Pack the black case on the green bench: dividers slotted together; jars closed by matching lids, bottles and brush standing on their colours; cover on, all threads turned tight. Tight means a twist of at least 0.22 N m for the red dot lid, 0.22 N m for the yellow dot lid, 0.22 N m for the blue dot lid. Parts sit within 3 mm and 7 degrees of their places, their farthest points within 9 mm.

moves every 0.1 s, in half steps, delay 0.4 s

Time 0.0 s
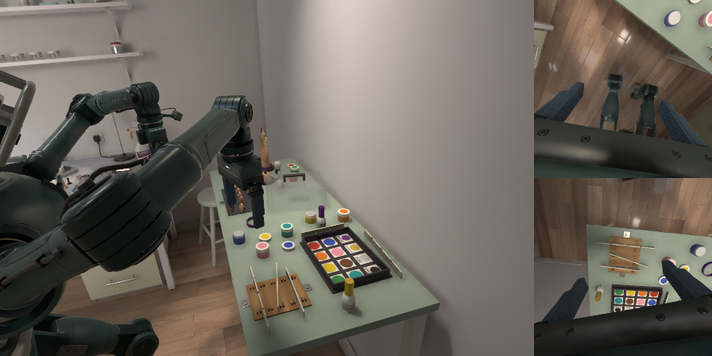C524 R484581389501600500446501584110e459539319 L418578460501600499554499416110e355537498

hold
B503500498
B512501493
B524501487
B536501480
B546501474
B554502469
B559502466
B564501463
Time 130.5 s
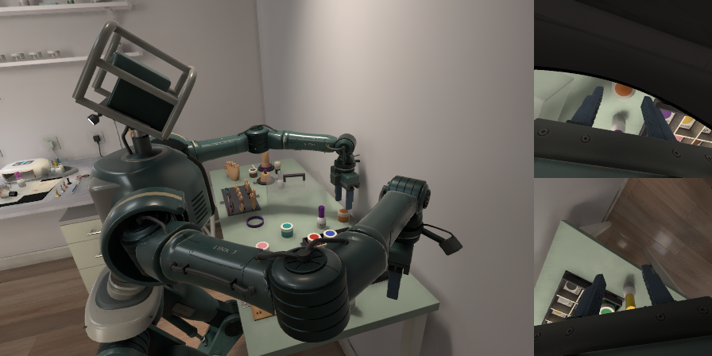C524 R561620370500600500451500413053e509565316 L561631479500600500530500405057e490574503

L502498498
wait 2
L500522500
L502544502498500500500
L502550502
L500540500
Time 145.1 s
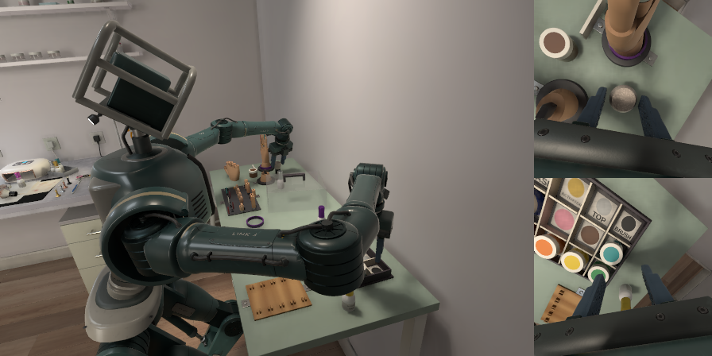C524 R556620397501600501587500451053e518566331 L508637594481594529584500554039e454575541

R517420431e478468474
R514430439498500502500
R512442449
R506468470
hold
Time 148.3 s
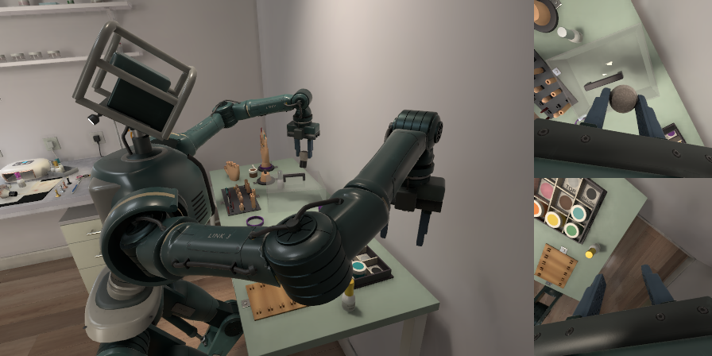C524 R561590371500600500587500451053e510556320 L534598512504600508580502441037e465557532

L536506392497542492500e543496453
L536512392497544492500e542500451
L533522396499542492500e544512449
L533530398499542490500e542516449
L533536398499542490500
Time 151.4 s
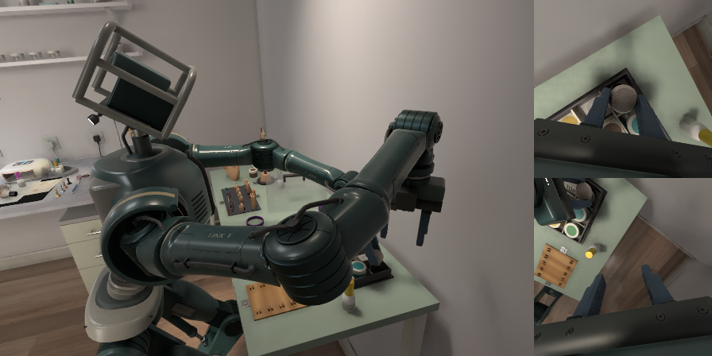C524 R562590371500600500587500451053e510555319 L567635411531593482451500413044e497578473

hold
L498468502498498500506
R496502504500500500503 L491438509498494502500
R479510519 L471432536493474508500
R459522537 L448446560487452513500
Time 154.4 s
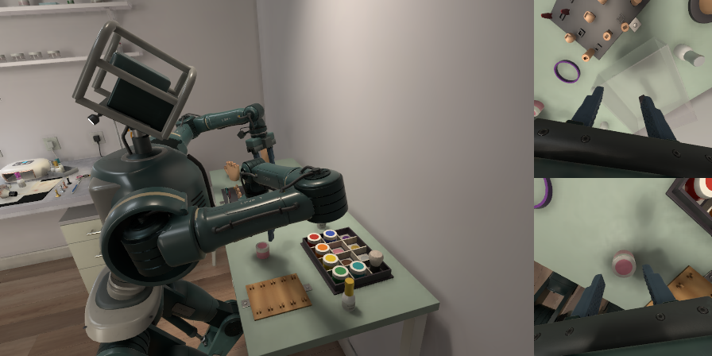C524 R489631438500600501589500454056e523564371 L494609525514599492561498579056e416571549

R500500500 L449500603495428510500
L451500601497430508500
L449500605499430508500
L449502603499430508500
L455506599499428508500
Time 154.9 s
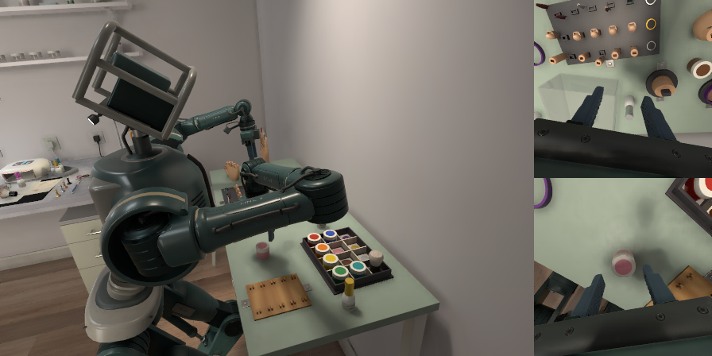C524 R489631438500600501589500454056e523564371 L480609552509599494499506600056e404575548

L472522590500426506500
L493540578500424506500
L520564562501424508500
L541582545502426506500
R500500500 L548580529504438504500
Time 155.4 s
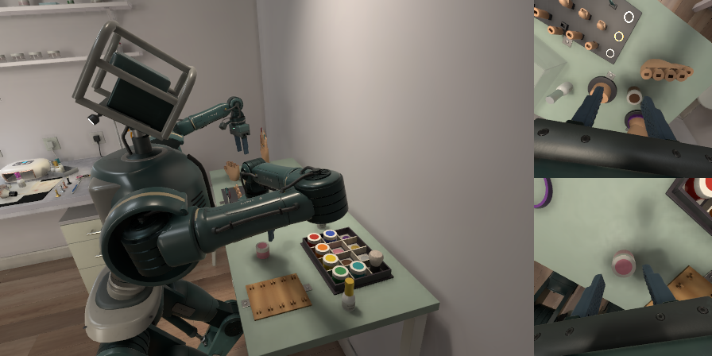C524 R489631438500600501589500454056e523564371 L468611579505600497437506577056e401575547

L543568519504450504500e548498505
Re498496502 L527542510502470502500e532496502
hold
hold
hold
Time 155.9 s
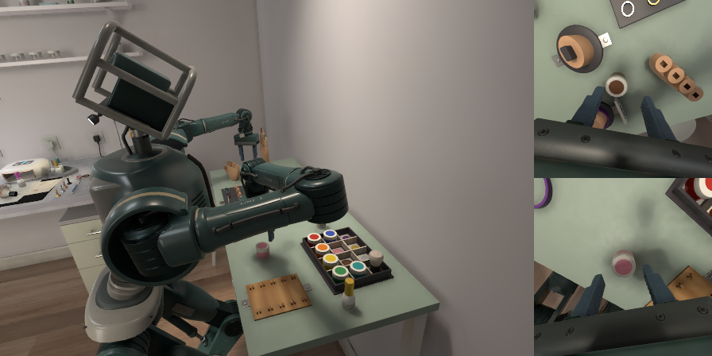C524 R489631438500600501589500454056e523563371 L476629590501600499403501526056e414575549

R500524500
R500546498
R500550498
R500538500
R500522500
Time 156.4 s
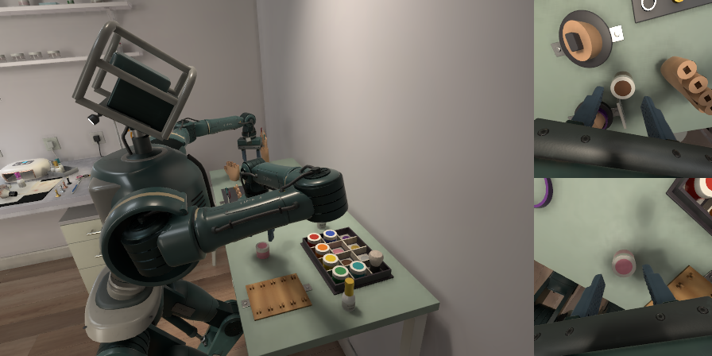C524 R489633438500600501589500454056e523564371 L477631591501600499402501521056e415575549

hold
hold
R500500500500500500482
hold
hold
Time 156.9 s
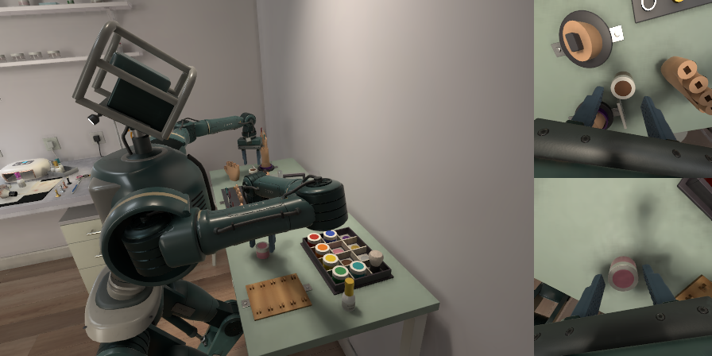C524 R489641438500600501589500454056e523569372 L477631591501600499402501522056e415575549

hold
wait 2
R502472500500500500497
R508442501
R528424498500502498500
R552426496
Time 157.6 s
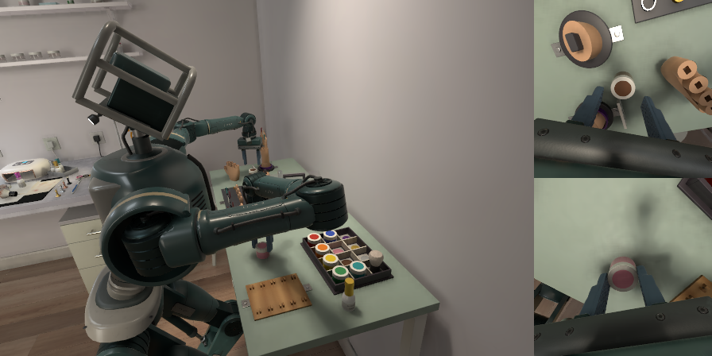C524 R489641438500600501589500454040e523569372 L477631591501600499402501522056e415575549

R577442493
R593466492500502500500
R601486493
R603496493500502500500
R605500491
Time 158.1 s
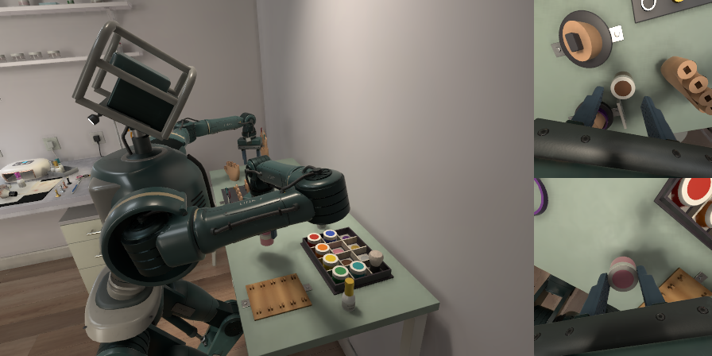C524 R497625437501600501589500454040e523561365 L477631591501600499402501522056e415575549

R605502491498502500500e501504490
R605508493
R599512495500502498500
R585522494
R563526494
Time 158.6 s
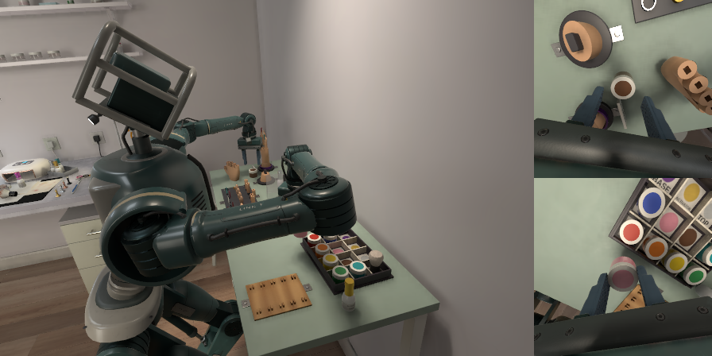C524 R524622435500600500588500452040e523563359 L477631591501600499402501522056e415575549

R534518498
R512506501
hold
hold
hold
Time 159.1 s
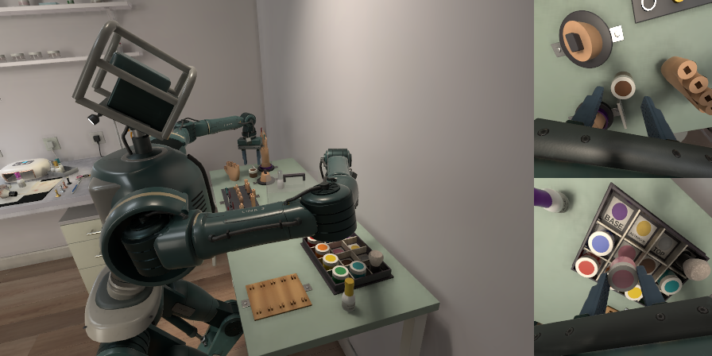C524 R546627433500600500587500451040e524567361 L477631591501600499402501522056e415575549

R498528498
R498554498
R498562498
R500548500502500500500
R498528500
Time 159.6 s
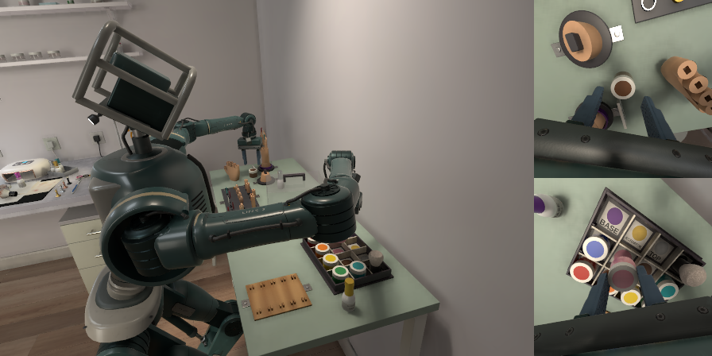C524 R546628433501600500587499451040e524568361 L477631591501600499402501522056e415575549

R500512498500500500513
hold
hold
hold
hold
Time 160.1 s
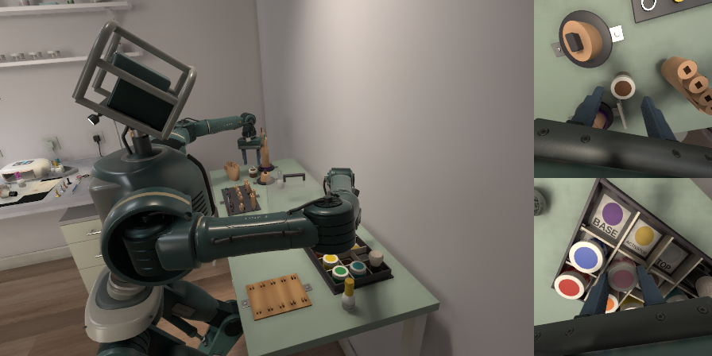C524 R546640433500600501587500451040e524573360 L477631591501600499402501522056e415575549

hold
R500474498 L500524500
R503446490 L500546498
R510434465 L500550498
R514440437 L500538500500500500482
R520448419 L500520500
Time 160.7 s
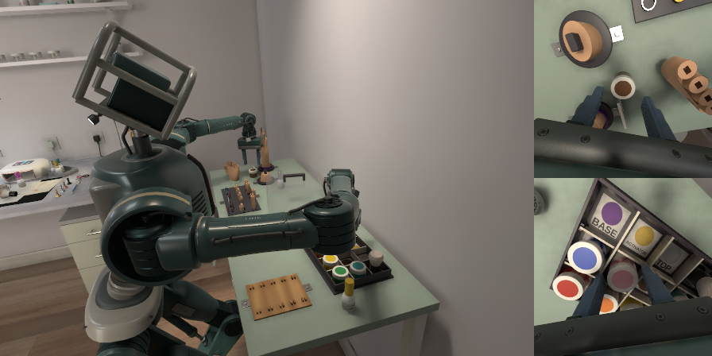C524 R546638432500600501587500451053e524572360 L477633591501600499402501522056e415575549

R520454415 L500506500
R522456415
R522454411e481476434
R522456413
R522456413 L500502500500500500497
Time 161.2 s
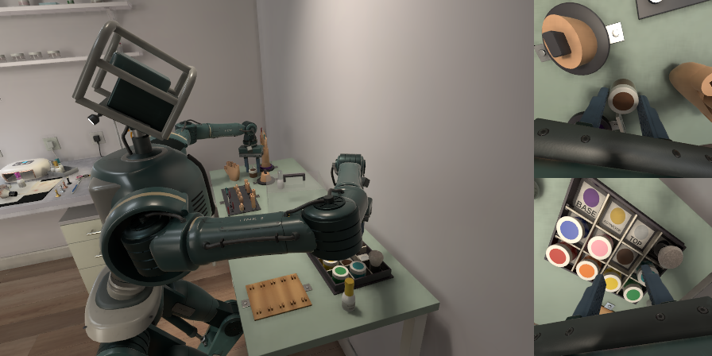C524 R550623416501600501587500451053e522565345 L477641591501600499402501522041e416576549

R522456413
R522456413
R522458415
R522458415
R519462425
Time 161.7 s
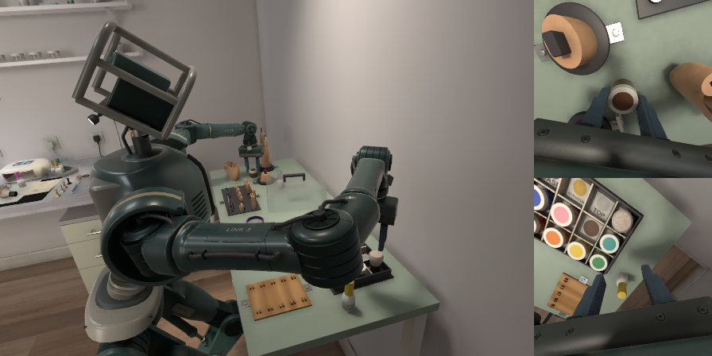C524 R556611392501600501587500451053e516561328 L477641591501600499402501522040e416576549

R514472443
R510482467
hold
hold
hold
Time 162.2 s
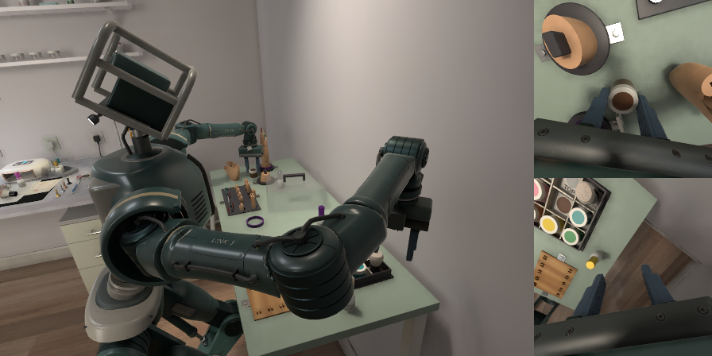C524 R561601372501600501587500451053e509559317 L477641591501600499402501522040e416576549

hold
hold
hold
R500502502
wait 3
L500468500
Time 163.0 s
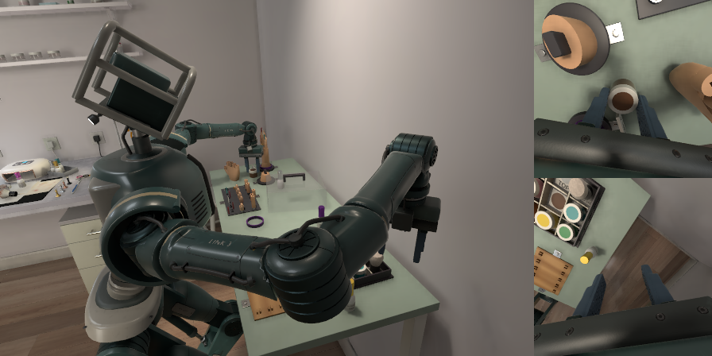C524 R561600371501600500587500451053e509559317 L477641591501600499402501522040e416576549

L500434498
L499408482
L499404462
L494418435500502500500
L492438411500504500500
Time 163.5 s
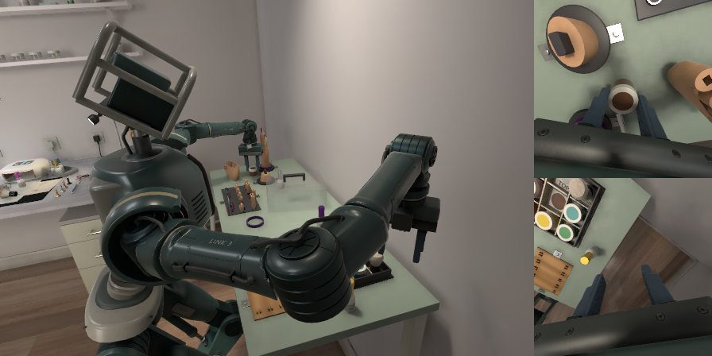C524 R561600371501600500587500451053e509559317 L477635590501600499402501522040e415575549

L493452399500506500500
L497460394500506500500
L508470390
L518480389498504502500
L532490390498506502500
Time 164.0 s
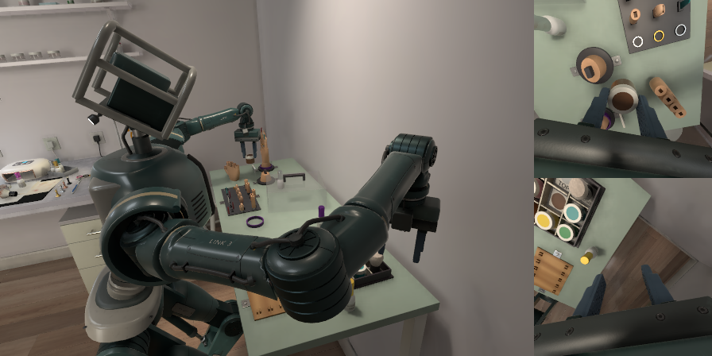C524 R561600371501600500587500451053e509559317 L476615572501600500403501524040e406574548

L542498391498506500500
L546502393498506500500
L546502391498506500500e560482504
L548500393498506500500e570476501
R500500500 L545500397498504500500e572478499
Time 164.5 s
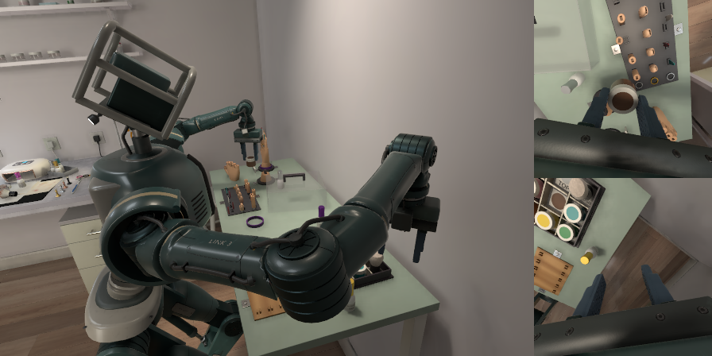C524 R561600371501600500587500451053e509559317 L481610543501600501404501529040e409574549

L545500395498504500500e581478494
L545500395498506500500
L545502395500506500500
L545502395500504500500
L545500397498504500500
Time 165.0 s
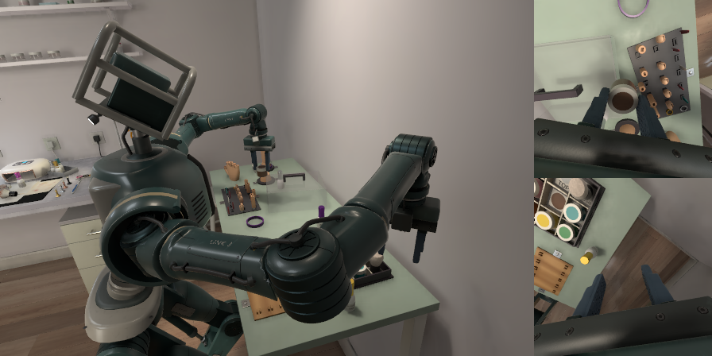C524 R561600371501600500587500451053e509559317 L493610515501600500406501533040e428568548

L545500395498506500500
L545500395e594476448
L545500397500504498500
L545500397500506498500
L545502395498506500500
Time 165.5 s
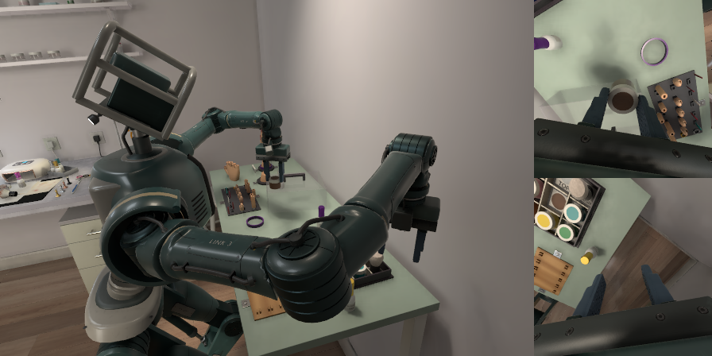C524 R561600371501600500587500451053e509559317 L505610487500600500407500538040e454563540

L547500395498506500500
L547500395
L549504399500504500500
L555508404500506500500
L564516412500506498500
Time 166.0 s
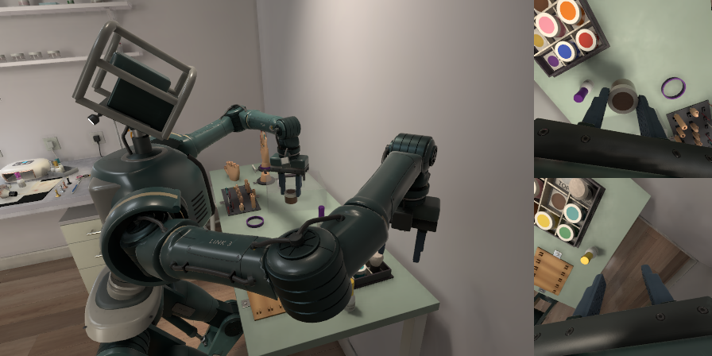C524 R561600371501600500587500451053e509559317 L518610459500600500409500542040e477559521

L574524419498506498500
L581530428
L585534434500504500500
L576530443500506498500
L561524456
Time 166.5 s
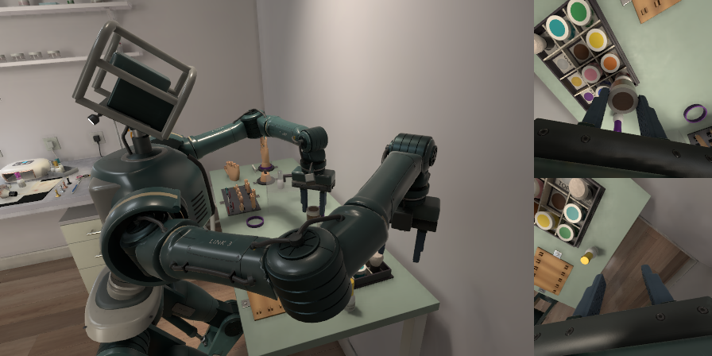C524 R561600371501600500587500451053e509559317 L533613433500600500411500546040e492561495

L538514477
hold
hold
hold
hold
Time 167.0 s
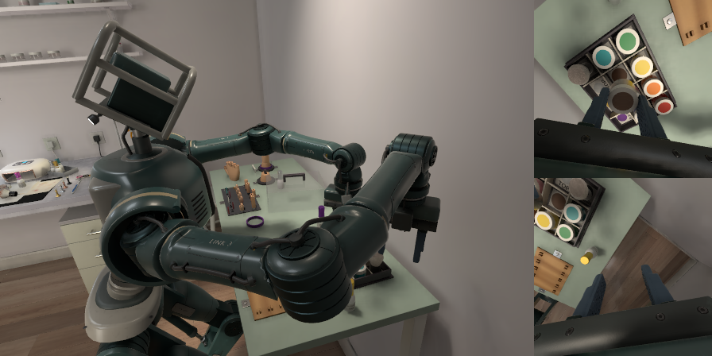C524 R561600371501600500587500451053e509559317 L550620419500600499413500549040e496567471

hold
hold
L500498502
hold
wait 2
L500524502500500502500
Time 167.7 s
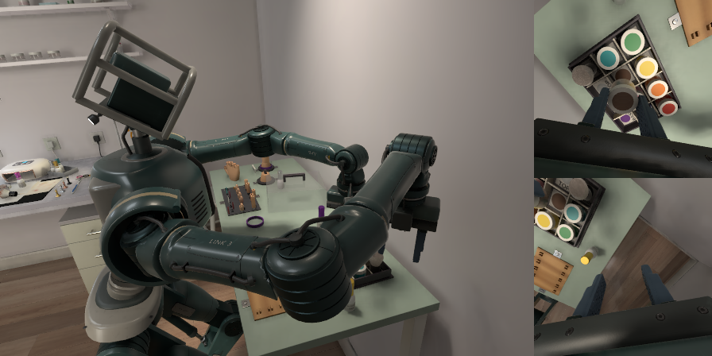C524 R561600371501600500587500451053e509559317 L551620420500600499413501549040e496567472

L502548502
L502570500
L500576498
L498566498
L500546500
L500526500
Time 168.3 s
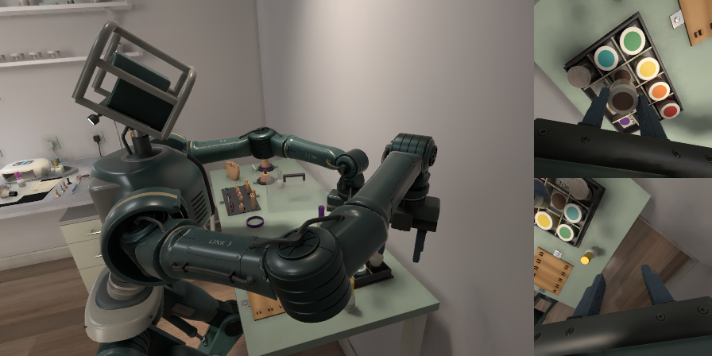C524 R561600371501600500587500451053e509559317 L551627420499600499413500549040e497571472

L500510500498500500513
hold
hold
hold
hold
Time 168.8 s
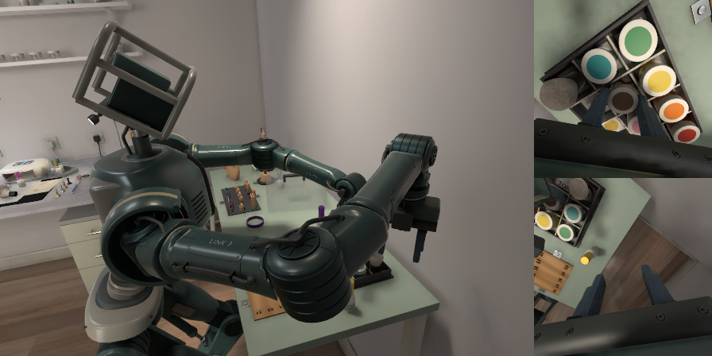C524 R561600371501600500587500451053e509559317 L551640420499600499413500549040e497577471

hold
R494506528500500502484 L498470504500502500484
R488512557e516492529 L495442514500506500500
R482516581 L487432543500518498500
R480518591 L479438571498528498500
R477520601500498498500 L474442586498536498500
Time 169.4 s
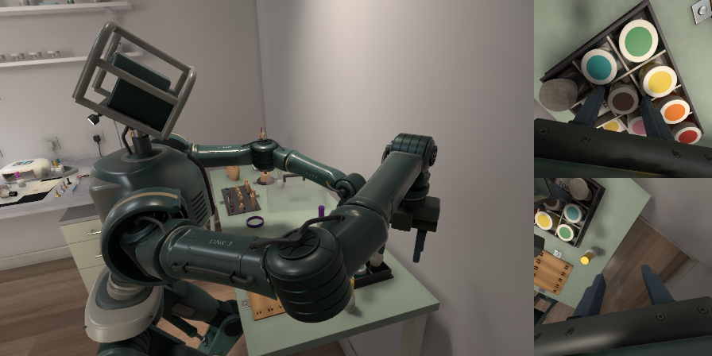C524 R561600371500600500587500451053e510559318 L551640420499600499413500549053e497576472

R477520601 L472448590498538498500
R477520601 L472448590498538496500
R477520599 L471450592498538496500
R479520599e519494577 L471452592498538496500
R479520599500498500500e514496581 L471452592498538496500
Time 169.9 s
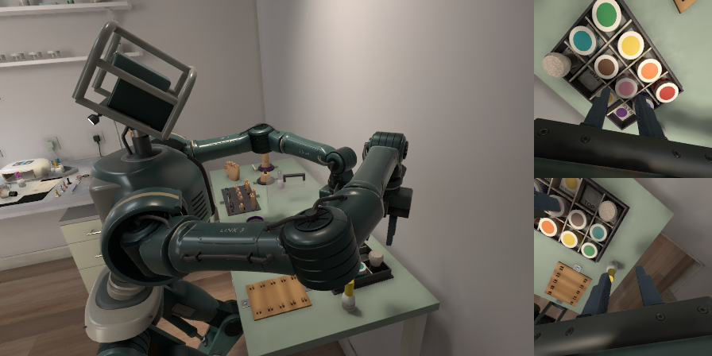C524 R556605394500600500588500452037e517558332 L546623436501600498426503567037e493567494

R477520599 L469458594498538496500
R477520599 L469466598500538496500
R479520601 L469480600500538496500
R479518601 L469490602500538496500
R479520599 L469496602500538496500e432506561
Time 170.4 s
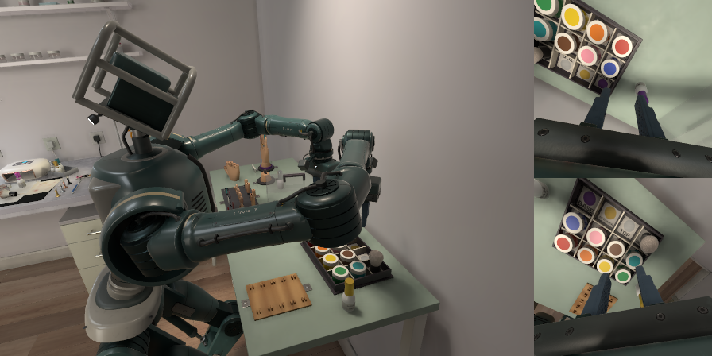C524 R550610421500600500588500453037e522558353 L538610460505600494454507589037e481562517

R477520599500498500500 L467498604500538494500
R477520597 L467502602500538494500
R479520597502498498500 L469506602500538494500
R482516585 L469510600500538494500
R485514569 L467516602502538494500
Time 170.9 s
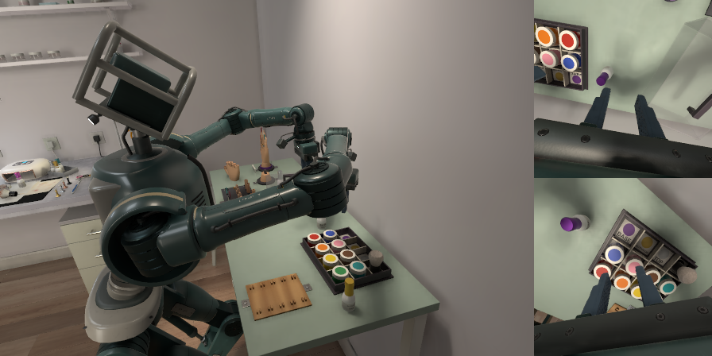C524 R545616448500600500588500453037e521561379 L530605487508599492488509599037e463564535

R491508539 L469524600502538494500
L469530600503538492500
L469530596503538492500
L469530598503538492500
L469532598503538492500
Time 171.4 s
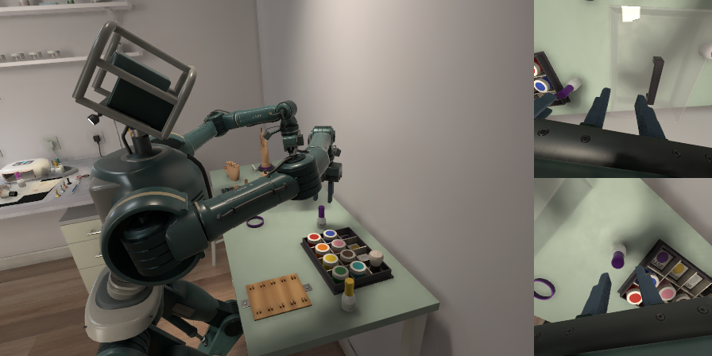C524 R540620470500600500589500454037e513566399 L521608515511599490523508597037e445569545

L469532596503536492500
L474528584502532494500
L479522569502528494500
L489512539502516496500
Re500500500 Le494494500
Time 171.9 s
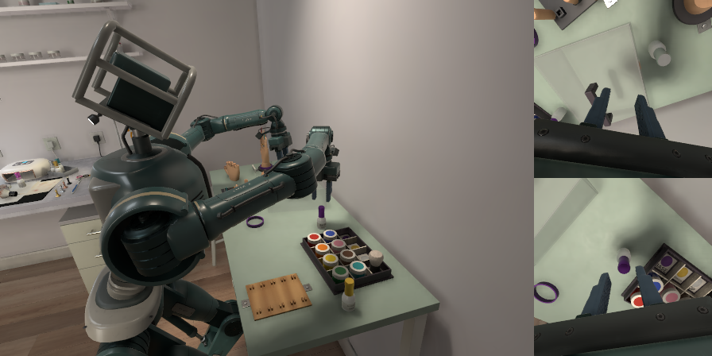C524 R540620470501600500589500454037e514565399 L513617541514598487555503584037e431574548

L500500500
hold
L500500500500500500500
hold
R500504500
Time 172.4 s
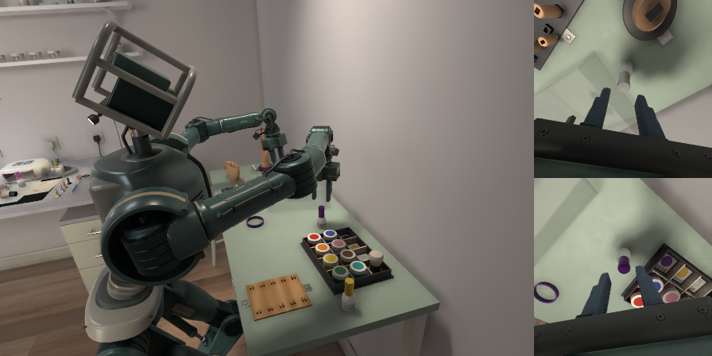C524 R540620470501600501589500454037e514565399 L509620553515598486567500574037e428574549

R500530498
R500556496
R500562496
R500550498
R500528500
hold
